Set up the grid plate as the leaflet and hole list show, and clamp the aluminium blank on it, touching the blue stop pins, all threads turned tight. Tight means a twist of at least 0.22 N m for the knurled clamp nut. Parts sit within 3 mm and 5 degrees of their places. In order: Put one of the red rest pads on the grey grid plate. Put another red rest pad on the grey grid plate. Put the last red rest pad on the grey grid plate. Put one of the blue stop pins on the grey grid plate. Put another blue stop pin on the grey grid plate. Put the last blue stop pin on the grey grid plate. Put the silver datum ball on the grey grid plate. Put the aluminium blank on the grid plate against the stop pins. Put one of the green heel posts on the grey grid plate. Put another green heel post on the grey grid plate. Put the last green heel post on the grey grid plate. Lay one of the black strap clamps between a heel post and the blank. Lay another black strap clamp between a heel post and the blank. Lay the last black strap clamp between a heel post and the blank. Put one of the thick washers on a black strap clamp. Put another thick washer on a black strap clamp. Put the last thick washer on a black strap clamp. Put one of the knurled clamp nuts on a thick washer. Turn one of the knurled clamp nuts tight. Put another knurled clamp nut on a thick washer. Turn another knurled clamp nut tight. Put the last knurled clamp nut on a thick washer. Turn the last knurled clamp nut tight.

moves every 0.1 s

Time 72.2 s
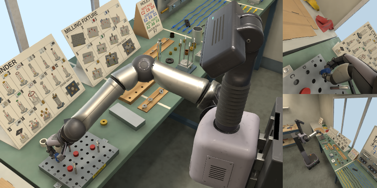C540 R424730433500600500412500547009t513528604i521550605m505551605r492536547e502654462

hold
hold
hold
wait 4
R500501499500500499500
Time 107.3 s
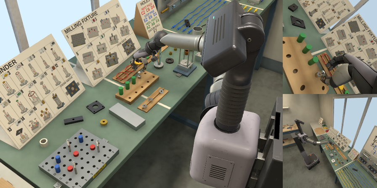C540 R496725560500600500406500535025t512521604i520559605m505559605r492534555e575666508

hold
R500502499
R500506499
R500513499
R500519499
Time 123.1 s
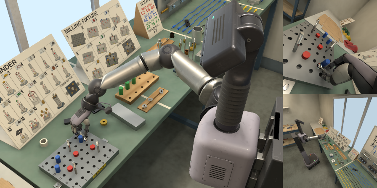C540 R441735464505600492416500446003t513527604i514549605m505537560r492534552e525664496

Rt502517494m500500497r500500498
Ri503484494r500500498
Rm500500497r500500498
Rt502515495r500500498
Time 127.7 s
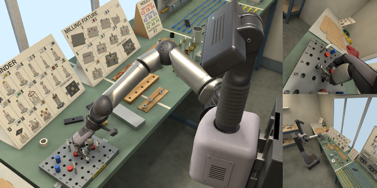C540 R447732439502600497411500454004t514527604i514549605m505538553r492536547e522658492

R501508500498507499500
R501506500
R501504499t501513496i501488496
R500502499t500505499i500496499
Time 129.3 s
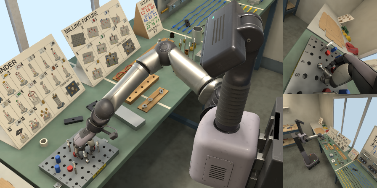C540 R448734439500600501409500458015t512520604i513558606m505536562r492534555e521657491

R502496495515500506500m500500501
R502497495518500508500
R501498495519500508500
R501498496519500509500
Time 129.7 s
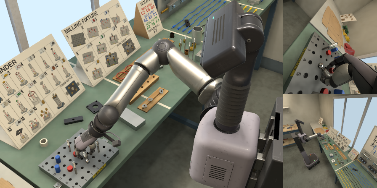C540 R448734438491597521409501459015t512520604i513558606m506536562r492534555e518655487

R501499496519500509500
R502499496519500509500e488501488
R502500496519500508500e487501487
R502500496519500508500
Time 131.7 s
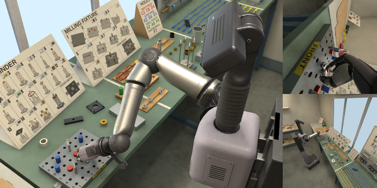C540 R448734437472573562409500458015t512520604i513558606m506536562r492534555e508655475

R501504500
hold
hold
R500500499
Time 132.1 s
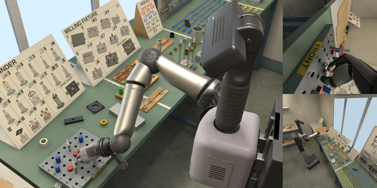C540 R448735438471573562410500457015t512520604i513558606m506536562r492534555e508656475

Rt500504500i499495500
Rt500505500
Rt500505500i500494500
Rt500505500i501494500
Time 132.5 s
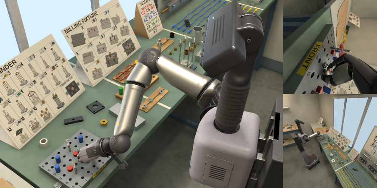C540 R448735437471573562410500457007t512524604i513553606m506536562r492534555e508656475

Rt500504500
Rt500504500
Rt501505499i501493498
Rt501511496i502487495m500500497r500500498
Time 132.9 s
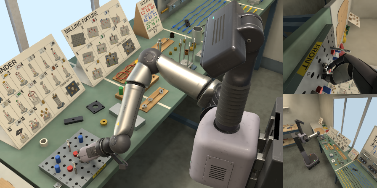C540 R448735437471573562410500457004t512526605i513551606m506536562r492534555e508656475

Rt502514495i503484494
Rt501513496i502487495r500500497
Rt502515495i502485494m500500497
Rt502516494r500500498
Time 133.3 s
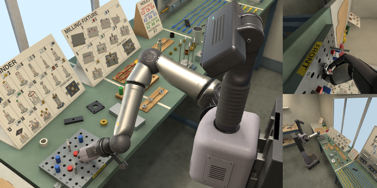C540 R448735437471573562410500457004t513527604i513549605m506537559r492534552e508656475

Rm500500497r500500498
Rm500500497r500500498
Ri503484494r500500498
R501498499
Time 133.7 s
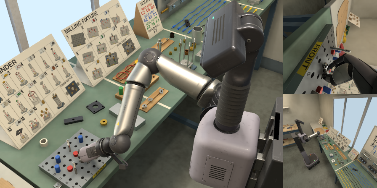C540 R448735437471573562410500457003t513527604i513549605m506537555r492534550e508656475

R501496499m500500498r500500498
R501491499498500500500
R500484500496500499500
R499477502492501497500t502515495i502484493m500501499r500501499
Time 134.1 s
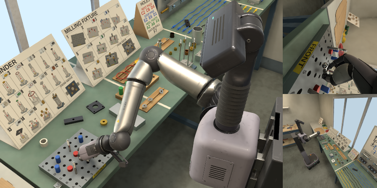C540 R448732437471575560410500457003t513527604i514550606m506537554r492534548e509654476

R498471506488503494500
R497469511482507492500
R495469516477510491500e527490525
R493472520473513491500r499501499e528496527
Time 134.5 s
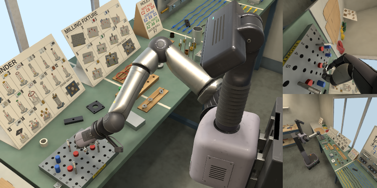C540 R447722442485590541406500466004t513527604i514549605m506538553r492535548e518649485

R492476523470514491500e528502527
R491482525469514492500
R492488527468514493500
R492494528468514495500
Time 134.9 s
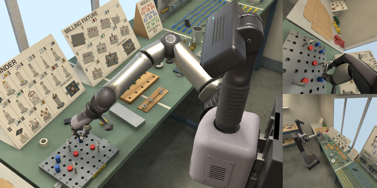C540 R445718449498599512402500480004t513527604i514549605m506538553r491536547e524650491

R493498529468514496500
R493500529468514497500
R493501529467514498500
R493501529467514499500
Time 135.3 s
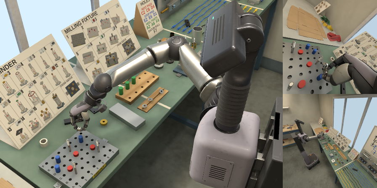C540 R442718457501597475400500496004t513527604i514549605m506538553r491536547e531657498

R494502529467514501500e521533516
R495503528468514502500e520536514
R495504527469514503500
R496508524472512504500
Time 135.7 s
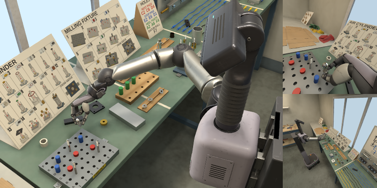C540 R440719466493581442401500512004t513527604i514549605m506538553r491536547e537669503

R497513519475509504500
R499519513480506504500
R500523507485504503500
R500522503489502503500
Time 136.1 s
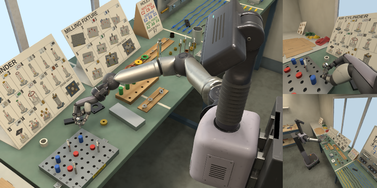C540 R439725470486566426402500519004t513527604i514549605m506538553r491536547e540679504

R500518500492501502500
R500511499
hold
R501501498
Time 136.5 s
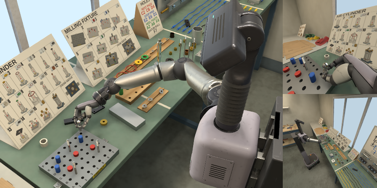C540 R439728470485561422402500520004t513527604i514549605m506538553r491536547e541684503

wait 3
R500499499
hold
Rt503516495
hold
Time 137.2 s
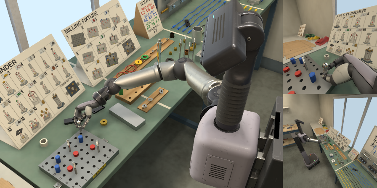C540 R439728470485561422402500520004t513527604i514549605m506538553r491536547e541684503

hold
R500500499
hold
R500502499
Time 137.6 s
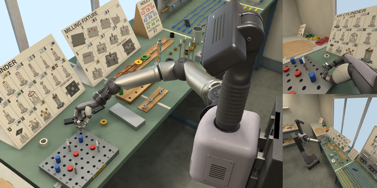C540 R439729470485561422402500520004t513527604i514549605m506538553r491536547e540684503

R501503498500500501500
R501504498
R501505499
R500505499
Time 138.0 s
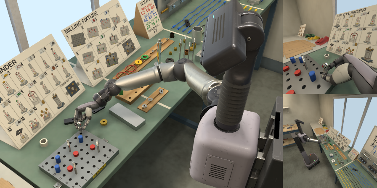C540 R439730469484561422402499520004t513527604i514549605m506538553r491536547e541685503

R500506499501500500500
R500506499
R501506499
R501505499
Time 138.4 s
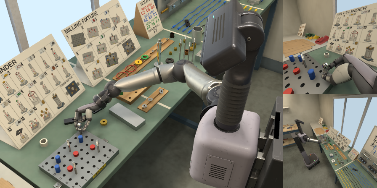C540 R439732469484562423402499519004t513527604i514549605m506538553r491536547e540686502

hold
hold
hold
hold
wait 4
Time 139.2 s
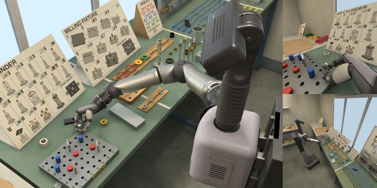C540 R439733470484562423402499520004t513527604i514549605m506538553r491536547e540687502

R500500499
R500502499
R500503498
R500504499
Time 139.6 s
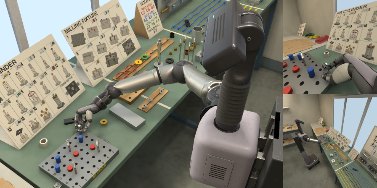C540 R439734469484562423402499519004t513527604i514549605m506538553r491536547e540687502

R500503499
R501503499t502513496i502489496
Rt500504499i500496499
Rt500499500i500501500
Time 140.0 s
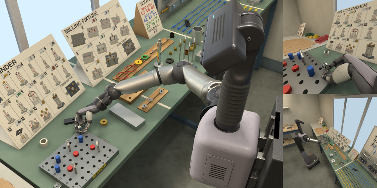C540 R439735469484562423402499519005t513526604i514550606m506538553r491536547e540688502

Rt500498500i499502500
Rt500497500i500503500
Rt501496500i500504500
R500499499t500494500i500507500m500498503r500499504
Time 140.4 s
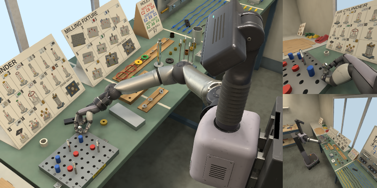C540 R439735469484562423402499520012t513522604i513555606m506537554r491536548e540688502

Rt500496500m500499505
Ri499504500m500499507r500499504
Rr501499505
Rm500500504
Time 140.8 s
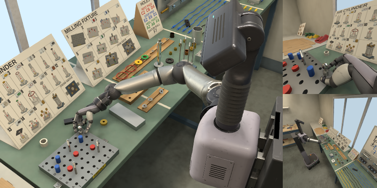C540 R439735469484562423402499520015t513519604i513559606m506536560r491534553e540688502

hold
Rr500500502
Rm499500501
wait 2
R500496499
R500492499
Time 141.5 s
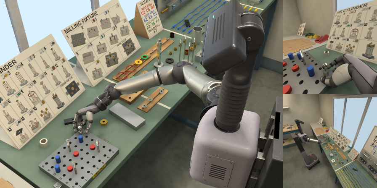C540 R439735469484562423402499520015t513519604i513559606m505536562r492534556e540688502

R501484499
R501477499
R501472499
R501470498502499500500
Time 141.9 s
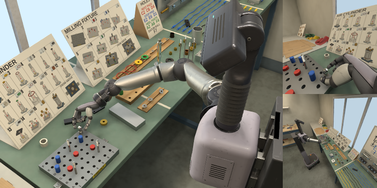C540 R439729470484562423402499520015t513519604i513559606m505536562r492534556e541684503

R500470498507499499500e502479504
R500472497513500497500e498472503
R500476496523500494500
R500480494532500493500
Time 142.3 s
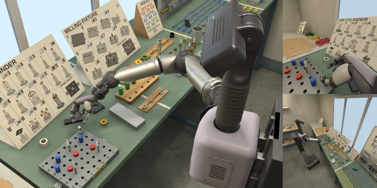C540 R439720469486571431402499519015t513519604i513559606m505536562r492534556e540675504

R499483494538500492500e484445490
R499484495541501491500e482447485
R499485496541501491500
R499486497539501492500
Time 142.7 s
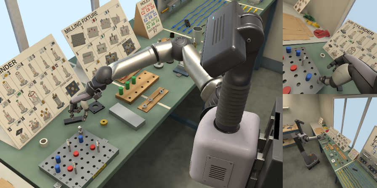C540 R439716469495595469402501518015t513519604i513559606m505536562r492534556e534658500

R499489497531501494500
R499492498522501496500
R500496498513500498500
hold
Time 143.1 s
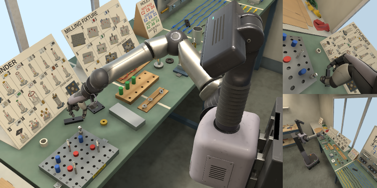C540 R439714469500600498402500519015t513519604i513559606m505536562r492534556e529649494

hold
hold
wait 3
Rt500499500i500502500m500500501
R500499499t500493501i500509501m500500509
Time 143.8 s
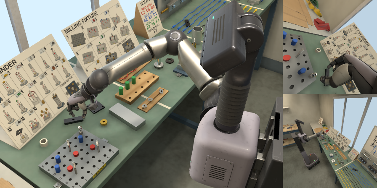C540 R439714469500600500402500519016t513519604i513559606m505536562r492534556e529649494

Rt500483501i502519501m499513529
Rt500476500i505525500m499532540
Rt500476498i506520498m499549533
Ri506513498m501539516
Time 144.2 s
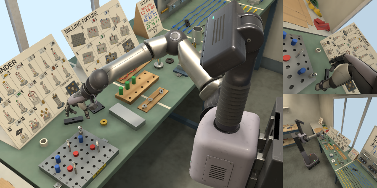C540 R439714469500600500402500519072t513494605i518586605m504572605r492534556e529649494

Rm502524502
Rm501512499
hold
Rm500504500
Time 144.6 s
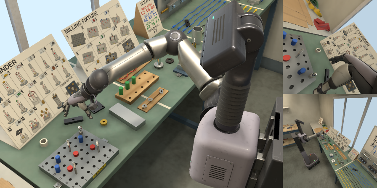C540 R439714469500600500402500519080t513489603i520588605m505589605r492534556e529649494

hold
hold
R508499502500495500500t500506501i500496500m500495500
R517499508500489500500
R533499517500479500500i500497500m500495500
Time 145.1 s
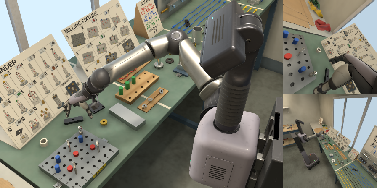C540 R440714470500600500401500514078t513494604i520583606m505586605r492534556e531649495

R548502526500469500500t500506501m500499500r500500499e555519530
R559507532500462500500t500500501m500499500r499500500e565529531
R563513535500458500500t500499500i500504498r500499500e566536526
R564521535500457500500r500500501e562540519
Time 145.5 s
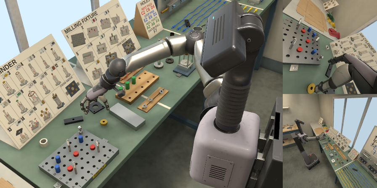C540 R458716480501600500403501476074t513496605i520580607m505584605r491534555e550657505

R563527534500457500500
R559531532500460500500
R551531528500465500500
R536526519500475501500r500500499
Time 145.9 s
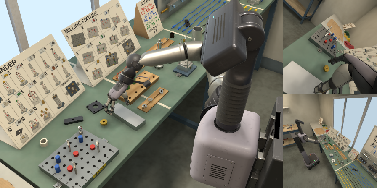C540 R477725492501600500424500435075t513495604i519581607m505584605r492534556e566667508

R522520511500484500500
R511512505
hold
hold
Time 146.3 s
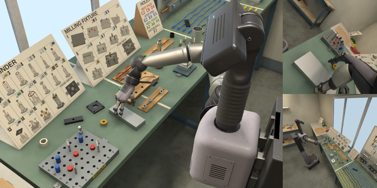C540 R483730495500600500433500425075t513495604i519581607m505584605r492534555e568669508

hold
hold
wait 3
R500504499
R500509500501500501500
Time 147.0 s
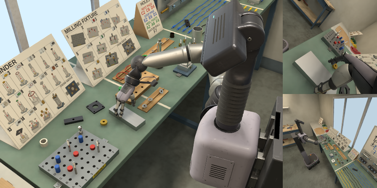C540 R483732495500600500433500425075t513495604i519581607m505584605r492534555e568669508

R500517501
R500522501
R500520501
R500516500
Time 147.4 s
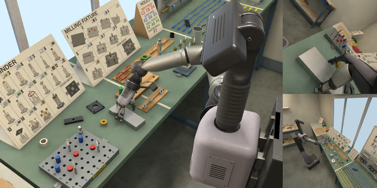C540 R483738496500600500433500425075t513495604i519581607m505584605r492534555e566670509

hold
hold
hold
Rt500505500i500503498m500495500
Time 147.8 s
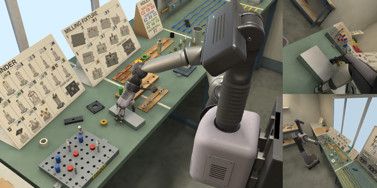C540 R483739496500600500433500425075t513495604i519581607m505584605r492534555e566671509

Ri500502498
Rt500505500m500495500
Rt500505500i501502498m500495500
Rt500505500m500495500
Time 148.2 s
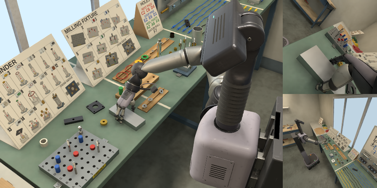C540 R483739496500600500433500425065t513502604i520581607m505578605r492534555e566671509

Rt500505500m500495500
Rt500505500i500498499m500495500
Rt500505500i500495500m500495500
Rt499500500i500494500m500495500
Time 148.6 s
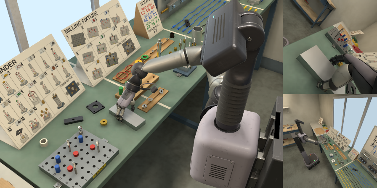C540 R483739496500600500433500425057t513505604i520577605m505573605r492534555e566671509

Rt500499500i500494500m501500500
Ri500494500
Ri500494500m500501500
Ri500494500
Rt500507500i500496500m500497500
Rt501521499i499490500m500490499r500500498
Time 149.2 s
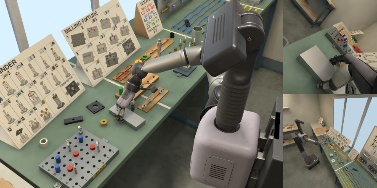C540 R483739496500600500433500425056t513504604i520572605m505573605r492534555e566671509

Rt502533494i499484499m500484497
Rt502535492i498482498m499483496r500500497
Rt502535492i498480497m499482496
Rr500500498
Ri499480497r500500498
Rr500500498
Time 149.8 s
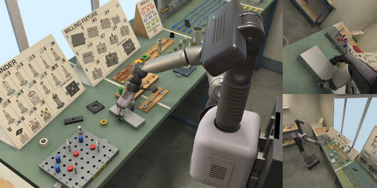C540 R483739496500600500433500425052t513507605i520571605m505572605r492534551e566671509

hold
Rr500500498
R500498498
R499495497500501500500
R495490493500505500500r500501498
R490482486500510500500
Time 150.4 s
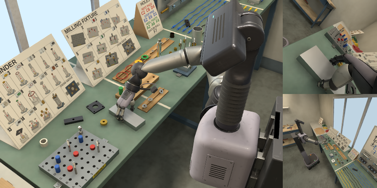C540 R483739495500600500432500426052t512507605i520571605m505571605r492534548e566670509

R485474479500516500500
R481468473500521500500
R478467469500524501500r500501500
R476468467499525501500
